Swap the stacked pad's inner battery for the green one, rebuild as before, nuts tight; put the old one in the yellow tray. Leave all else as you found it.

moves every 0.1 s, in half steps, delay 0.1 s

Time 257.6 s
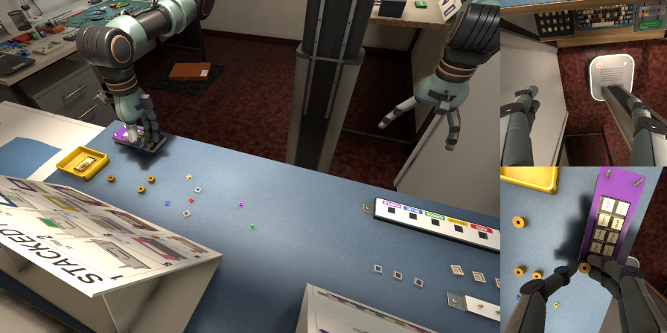C548 R430606369500600500511500599016t500482646i512515647m488515647e460545442 L596603368500600501412499548126t500575645i512426647m488426647e633530436

hold
R502498500500498500500
R502494500500488500500
R500490500500472500500
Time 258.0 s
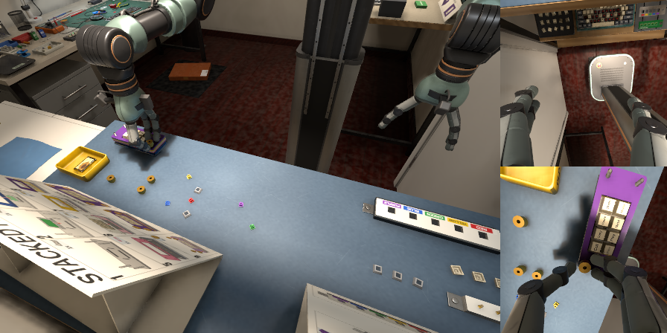C548 R431606368500600501510500600020t500481646i512518647m488518647e460545442 L596602368500600501412499548126t500575645i512426647m488426647e633530436

R500488498500438500500
R502490498500404500500
R504494499500388500500
R504498501500386500500
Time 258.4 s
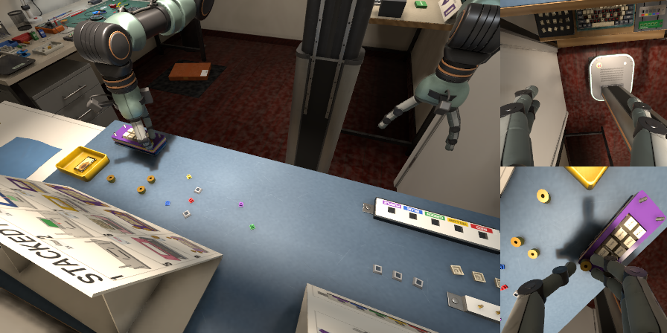C548 R431604368500600500457499590020t500481646i512518647m488518647e460545442 L596603368500600501412499548126t500575645i512426647m488426647e633530436

R505500503500384500500
R503498504500384500500
R503498504500388500500
R501500506500386500500
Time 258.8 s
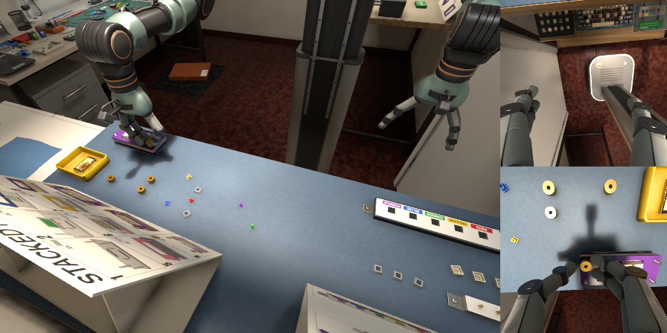C548 R431604368499600500403499524020t500481646i512518647m488518647e460545442 L596603368500600501412499548126t500575645i512426647m488426647e633530436

R501500506500388500500
R499498504500388500500
R498498502502386500500
R498498502502384500500
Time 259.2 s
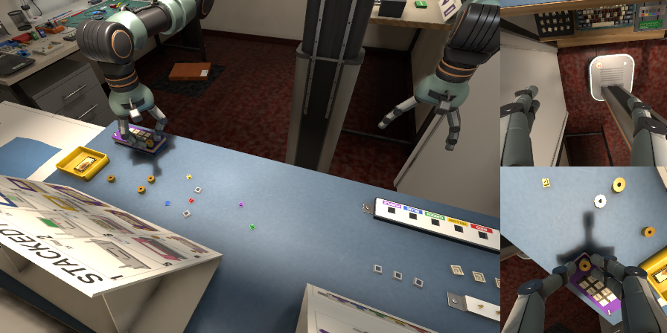C548 R431604369500600500418500443020t500481646i512518647m488518647e460545443 L596602368500600501412499548126t500575645i512426647m488426647e633530436

R500498502500386500500
R498498502500386500500
R498498502500386500500
R498498502500386500500
